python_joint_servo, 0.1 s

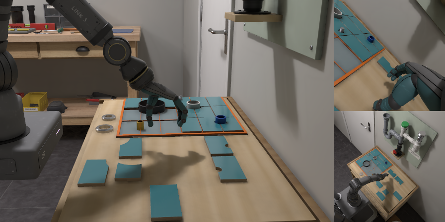R joints 29 9 27 129 -10 4 6, 476 -1 88, 3 1 -100, 100 0 3, 60, tips 13 3 104, 18 75 105, 3 76 105. Torso joints 482. Base. Camera 432 -878 406, 5 95 -31, 100 -6 0
arm.servo_j([0.510, 0.152, 0.469, 2.259, -0.170, 0.075, 0.097])
arm.gripper.move(0.060)
arm.move_thumb(0.013, 0.003, 0.104)
arm.move_index(0.018, 0.075, 0.105)
arm.move_middle(0.003, 0.076, 0.105)
torso.move(0.482)
base.move(0.000, 0.000, 0.000)

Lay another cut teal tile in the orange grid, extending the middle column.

arm.servo_j([1.145, 0.163, 0.981, 2.306, 0.028, 0.099, -0.244])
arm.move_thumb(0.013, 0.002, 0.104)
arm.move_index(0.018, 0.074, 0.105)
arm.move_middle(0.003, 0.075, 0.104)
